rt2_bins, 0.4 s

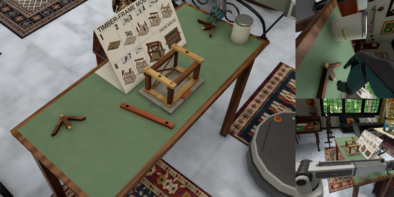R 756 -68 61, 46 47 -76, -72 69 -1, 22, tips 15 19 122, 15 76 123, 6 37 87, -8 31 78, -18 32 70. Base. Camera 449 1411 1188, 27 -57 -78, -90 -43 0

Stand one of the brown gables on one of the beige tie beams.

0 126 126 129 128 128 128 196 128 128 128 128 128 128 128 128 128 128 128 128 128 128 128 111 105 128
